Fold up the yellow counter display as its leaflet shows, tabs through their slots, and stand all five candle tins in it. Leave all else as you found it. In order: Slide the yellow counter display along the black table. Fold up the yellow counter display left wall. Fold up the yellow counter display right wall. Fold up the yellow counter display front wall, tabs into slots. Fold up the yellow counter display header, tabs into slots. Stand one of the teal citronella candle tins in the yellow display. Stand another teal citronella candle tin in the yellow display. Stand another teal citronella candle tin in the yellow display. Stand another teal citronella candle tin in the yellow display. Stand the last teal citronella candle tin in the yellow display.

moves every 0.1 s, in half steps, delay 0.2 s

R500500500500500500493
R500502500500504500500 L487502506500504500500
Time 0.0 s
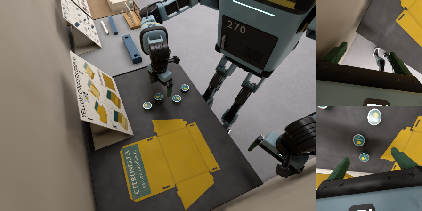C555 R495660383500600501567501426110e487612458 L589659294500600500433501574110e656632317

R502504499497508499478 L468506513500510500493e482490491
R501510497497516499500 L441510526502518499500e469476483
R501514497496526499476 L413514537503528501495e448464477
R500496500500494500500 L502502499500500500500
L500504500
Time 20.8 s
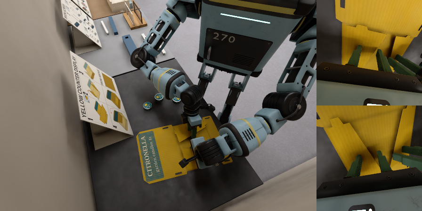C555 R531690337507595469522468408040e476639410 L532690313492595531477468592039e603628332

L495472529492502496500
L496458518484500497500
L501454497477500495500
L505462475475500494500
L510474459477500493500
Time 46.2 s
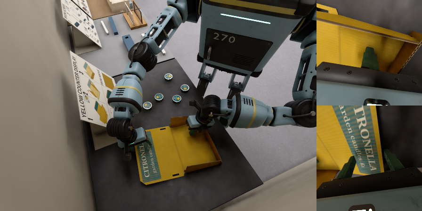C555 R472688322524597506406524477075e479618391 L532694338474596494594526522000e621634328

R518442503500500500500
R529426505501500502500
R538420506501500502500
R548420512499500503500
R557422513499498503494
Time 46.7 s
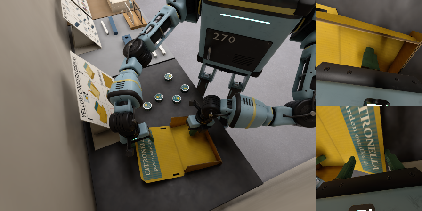C555 R477676323521598505405521478076e471615396 L532694338475596494594526522000e621634328

R566426516501498502500
R575432515501500502488
R575440517
R575450517502498499488
R568462515
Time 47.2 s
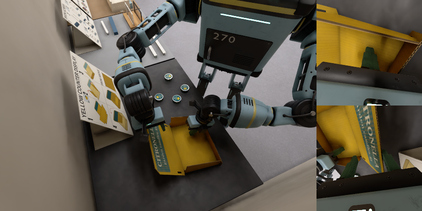C555 R493656327516599504404517478058e467610399 L532694338474596494594526522000e622634328

R561474513501500497493
R552484510
R541492510500500500496
R530498507
R523500505
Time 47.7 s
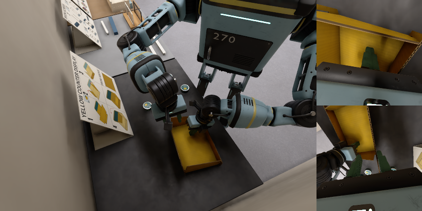C555 R509649330517598504404517477040e469609396 L532694338474596494594526522000e621634328

R518502503
R518502503
hold
R508502499501498497497
R506504500 L500516500
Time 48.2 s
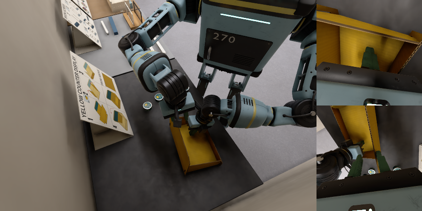C555 R514648332516599504404516478037e470609395 L532694338474596494594526522000e621634328

hold
hold
hold
R504496501501500497504
R502486499501500497508 L500514500
R491466503e489472504 L501504496
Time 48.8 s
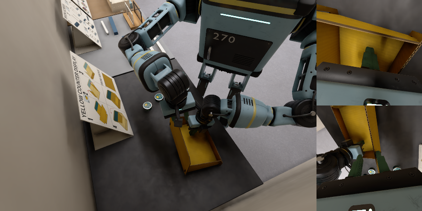C555 R515648332516599504404516477035e470609395 L532693338475596494594526522000e622634328

R473452509499500498496e478458511 L506486492502500499510
R447464519 L511454484503494501508
R428490532501500497496 L514426479504484505518
R411518538 L518412479506470506500
R400540541500500500500 L519414487511458507519
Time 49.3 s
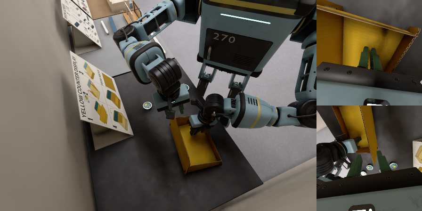C555 R507639335517599504404517477035e466603398 L534687336474596494593527526006e623632326

R398550542 L509436503513448508500e510492492
R403546538 L499464521513442508507
R425538529 L490484535513440508500
R450526521 L488492540514438510507
R476514510 L488496542514436510500
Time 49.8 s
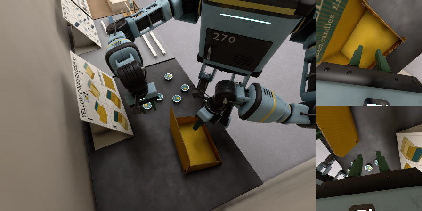C555 R480650346517598504404518477035e454606418 L536670338470595490566528570035e626631325

R492504503 L488496542515434508507
L487496544515436508500
L487498544513436508507
L488498542514436510500
L489496544514436510507
